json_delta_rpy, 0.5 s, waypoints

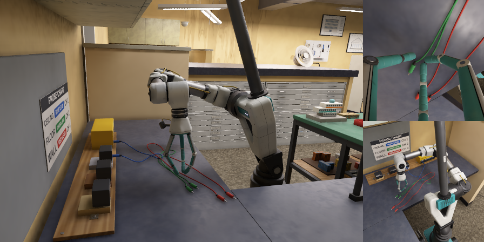R 460 181 793, -8 11 -99, -94 -33 4, 15, tips 0 -25 199, 8 4 199, -8 4 199. Base. Camera 624 1034 1223, -17 -95 -26, -99 16 3

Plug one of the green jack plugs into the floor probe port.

{"arm": {"position": {"x": -20.0, "y": 42.3, "z": -14.7}, "rotation": {"roll": 0.2, "pitch": -0.4, "yaw": 6.4}, "thumb": {"thumb_x": 0.0, "thumb_y": 0.4, "thumb_z": -0.5}, "index": {"index_x": 0.3, "index_y": -0.5, "index_z": -0.2}, "middle": {"middle_x": -0.1, "middle_y": 0.0, "middle_z": 0.0}}}
